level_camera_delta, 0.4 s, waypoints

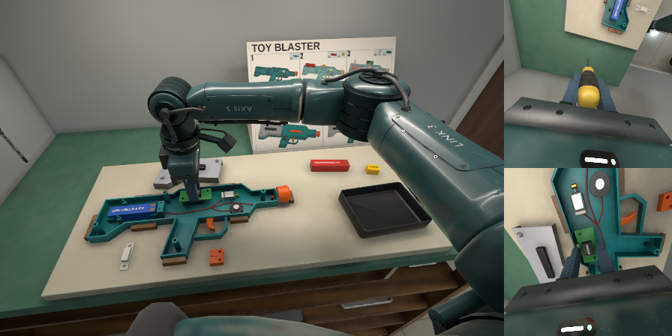R -127 395 354, 0 100 0, 12 0 -99, 30. L -443 158 353, 0 100 1, 12 0 -99, 29. Base. Head -19 43. Camera 458, 0 68 73, 100 0 0

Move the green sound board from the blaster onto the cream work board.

R500504500500500500500 L500500500500500500472 B500500500
